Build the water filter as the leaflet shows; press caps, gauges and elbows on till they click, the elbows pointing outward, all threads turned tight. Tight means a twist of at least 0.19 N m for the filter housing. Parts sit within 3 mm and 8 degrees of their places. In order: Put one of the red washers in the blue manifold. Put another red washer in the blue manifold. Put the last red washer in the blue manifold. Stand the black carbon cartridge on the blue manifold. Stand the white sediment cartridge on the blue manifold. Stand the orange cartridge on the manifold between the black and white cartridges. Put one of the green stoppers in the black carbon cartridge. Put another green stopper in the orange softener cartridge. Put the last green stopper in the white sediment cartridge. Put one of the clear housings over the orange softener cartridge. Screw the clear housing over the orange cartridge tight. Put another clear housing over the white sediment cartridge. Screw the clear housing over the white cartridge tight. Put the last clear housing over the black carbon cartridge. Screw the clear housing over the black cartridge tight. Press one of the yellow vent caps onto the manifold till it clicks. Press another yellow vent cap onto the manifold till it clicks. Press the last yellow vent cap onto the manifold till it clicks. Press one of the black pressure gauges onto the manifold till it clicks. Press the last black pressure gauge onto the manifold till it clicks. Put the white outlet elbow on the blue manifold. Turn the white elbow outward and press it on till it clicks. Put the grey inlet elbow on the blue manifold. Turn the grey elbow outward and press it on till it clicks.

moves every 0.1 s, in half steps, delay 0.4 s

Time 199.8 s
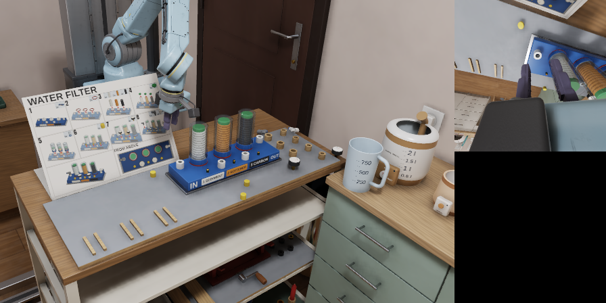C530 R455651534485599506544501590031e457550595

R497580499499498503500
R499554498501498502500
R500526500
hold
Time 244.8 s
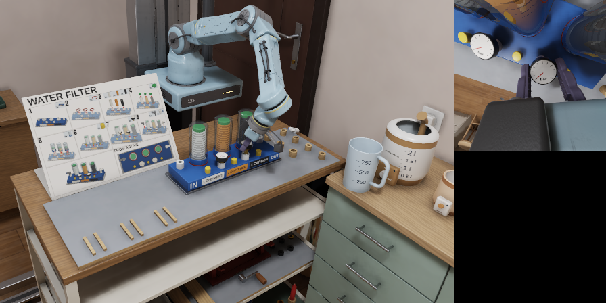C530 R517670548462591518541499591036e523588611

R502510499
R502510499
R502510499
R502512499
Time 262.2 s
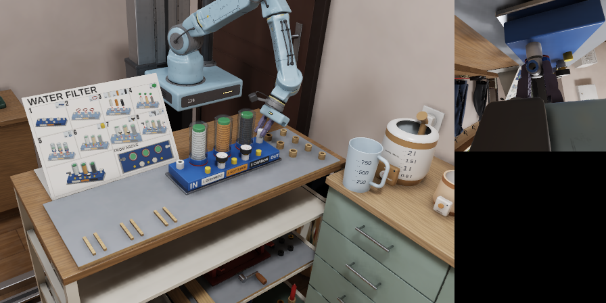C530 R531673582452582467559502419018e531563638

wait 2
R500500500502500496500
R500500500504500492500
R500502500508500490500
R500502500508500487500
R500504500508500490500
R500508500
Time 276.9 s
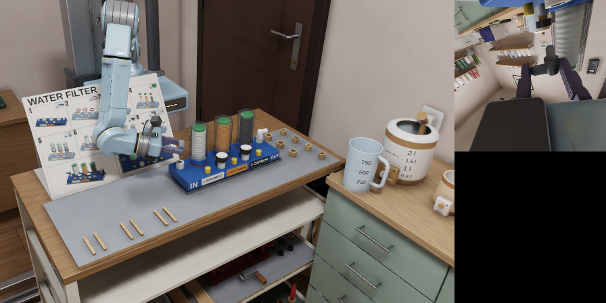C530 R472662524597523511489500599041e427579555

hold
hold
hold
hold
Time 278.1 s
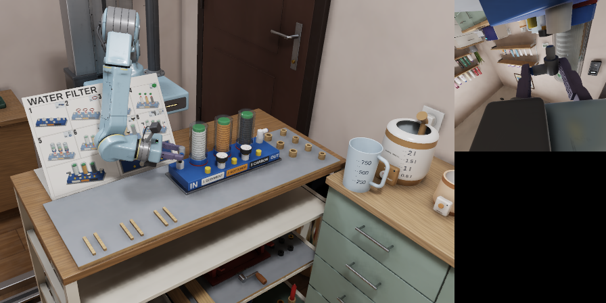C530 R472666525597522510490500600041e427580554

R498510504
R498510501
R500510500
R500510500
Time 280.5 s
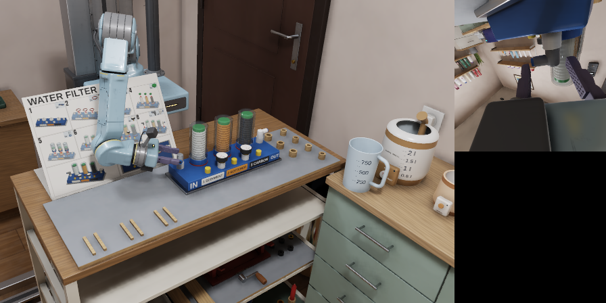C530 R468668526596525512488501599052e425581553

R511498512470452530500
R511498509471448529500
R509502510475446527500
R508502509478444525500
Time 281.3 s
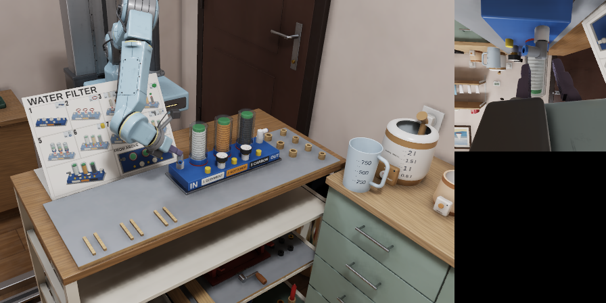C530 R470665530553571547422519560033e441571564

R510498508496444519500
R510496508498452516500
R509498506501466512500
R506498506502480506500
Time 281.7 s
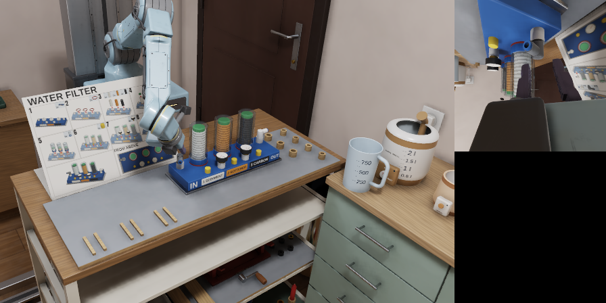C530 R472665532517581556402509518033e451573567

R504500502502490503500
hold
hold
hold
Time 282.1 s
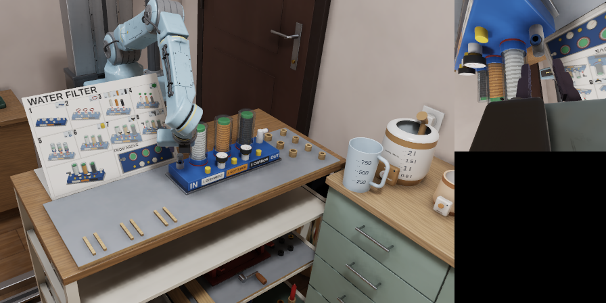C530 R473664533495582557400500491033e456576569

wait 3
R496520505500502500500
R492540510
R491546511500502500500
R491538511500502500467
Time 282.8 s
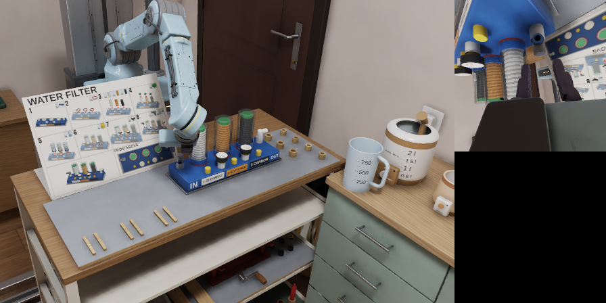C530 R474664533493582557401499490033e457576569

R494520506
hold
R500500500
hold
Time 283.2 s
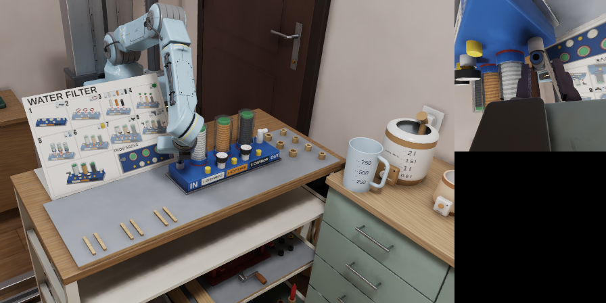C530 R472672536494581558400499491033e457579567

hold
R502500499500502500500
R502498499500516500500
R502498496500532500500
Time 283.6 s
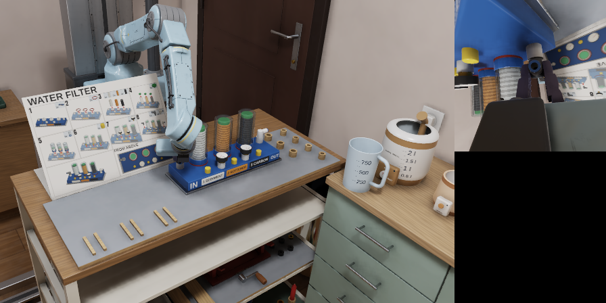C530 R471673536494582558400499491018e457579567

R501496494501550497500
R503498493501564497500e487482502
R503498493500572500500
R502500492501574502500
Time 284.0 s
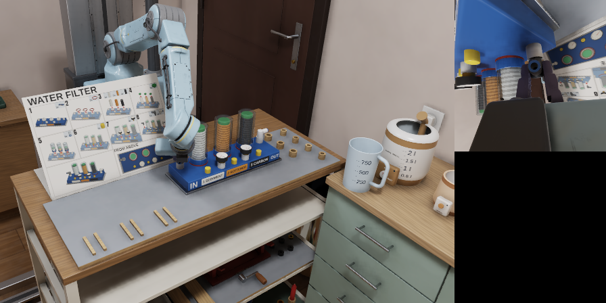C530 R471673535501582558400499503018e456579567

R500498493500568500500
R500500493500564500500
R499500496500548500500
R499500496500530500500
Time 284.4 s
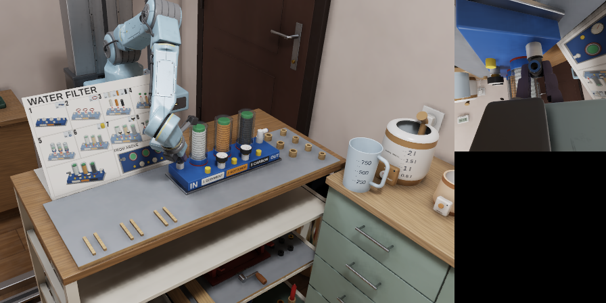C530 R472673534529582550415499552018e453574568

R501500497500516500500
hold
hold
hold
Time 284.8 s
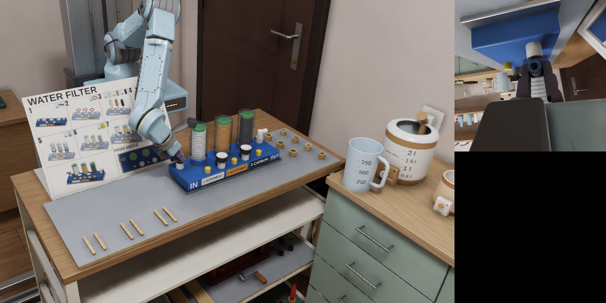C530 R471673533545582536440499580018e453570570

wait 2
R502500499497498499500
R502500499497496499500
R502504499
R502508499
R502512499
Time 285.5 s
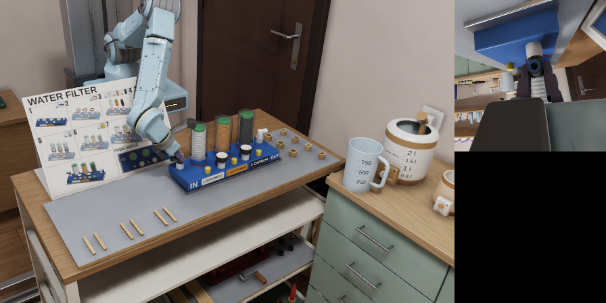C530 R471673533546582534442499581018e453570570

R502514499
R502518499
R502522499
R502500499
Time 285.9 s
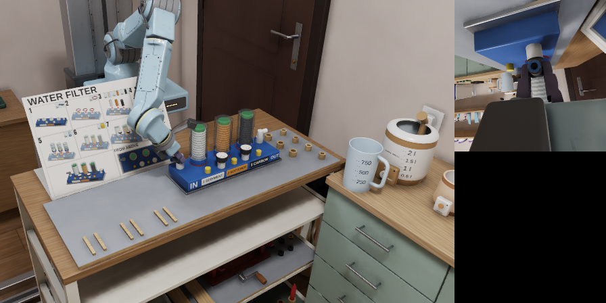C530 R471673533546582534441499581018e453570570

hold
hold
hold
hold
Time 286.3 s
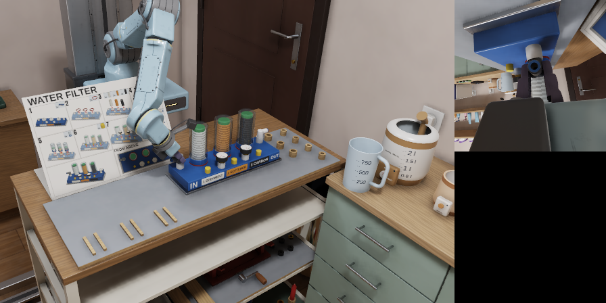C530 R471673533546582535441499581018e453570570

hold
R503496498
R503492498
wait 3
R503496498497498499511
R503500498
R501502497
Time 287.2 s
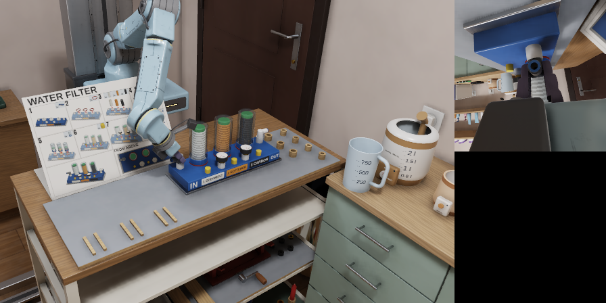C530 R471673533546582534441499581018e453570570

R501496494
R496470493
R487444495500500500531
R476416507
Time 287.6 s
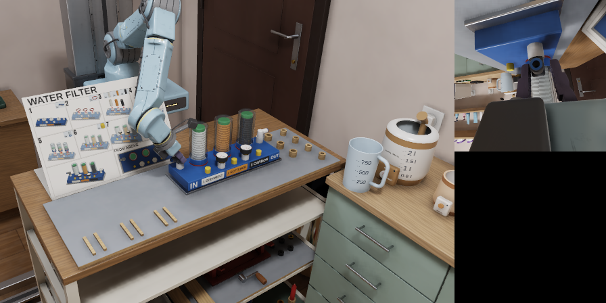C530 R472673533545582534440500580029e453570570

R469400526
R466392547
R468396560
R470402563
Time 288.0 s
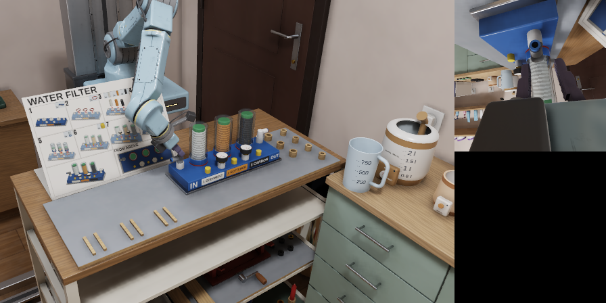C530 R469662532546582534440500580048e450563574

R473410560
R480434545
R487456531
R494478516
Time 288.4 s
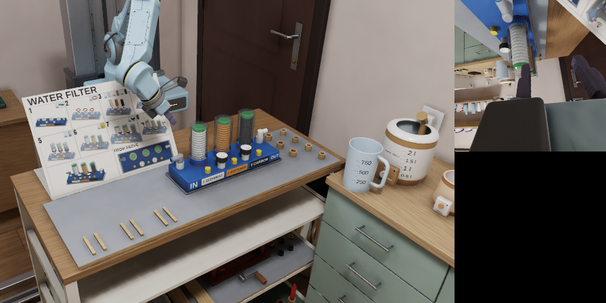C530 R462639544546582533441501581060e441544589

hold
hold
hold
hold
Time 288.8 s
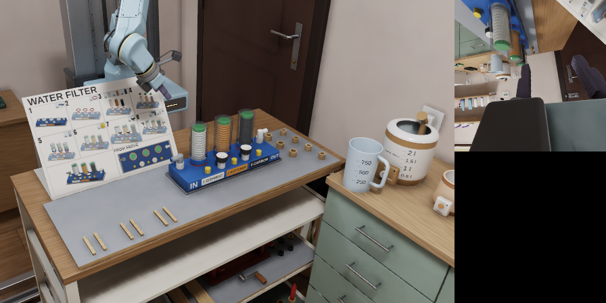C530 R459629551546582533441500580060e436536599

hold
hold
hold
hold
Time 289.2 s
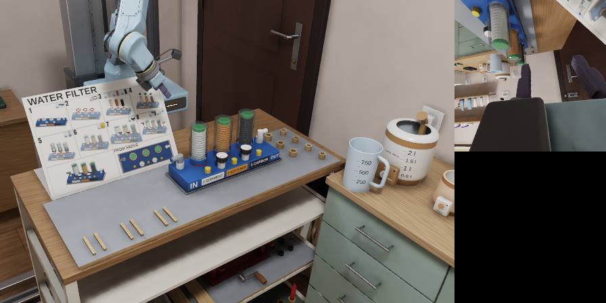C530 R459629551546582534440500580060e436536599

hold
hold
hold
hold
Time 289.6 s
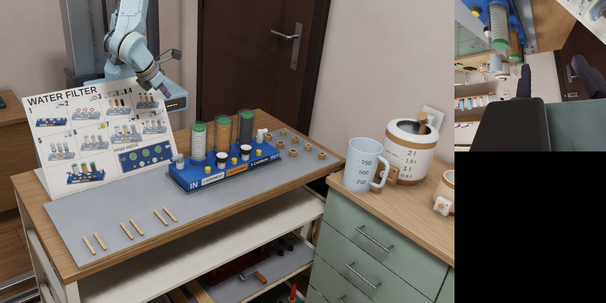C530 R459629551546582534440500580060e436536599

hold
hold
hold
hold
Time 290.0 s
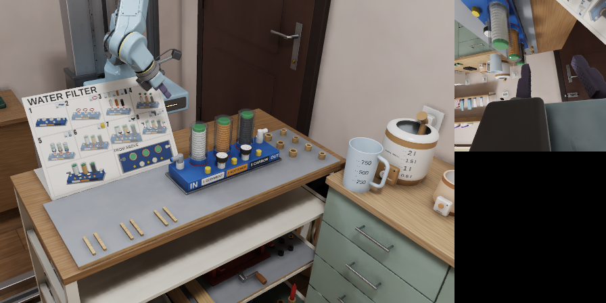C530 R459629551546582534440500580060e436536599

done
